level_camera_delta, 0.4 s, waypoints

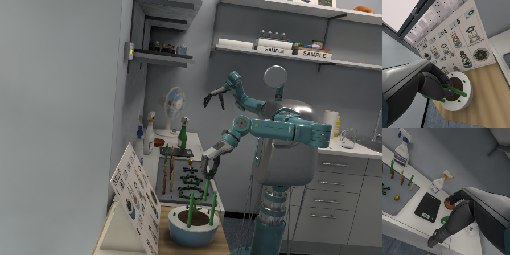R 180 259 1995, 0 100 0, -100 0 9, 96, tips 15 -12 123, 21 106 124, 4 106 125. L 116 403 1113, -2 100 1, 83 1 56, 3, tips 14 -36 125, 21 -56 125, 5 -52 123. Base. Camera 607, 2 20 98, 99 -12 0

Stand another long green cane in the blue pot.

R500500500 L513510466500496500497t499489497i499506498m500505497 B500500500
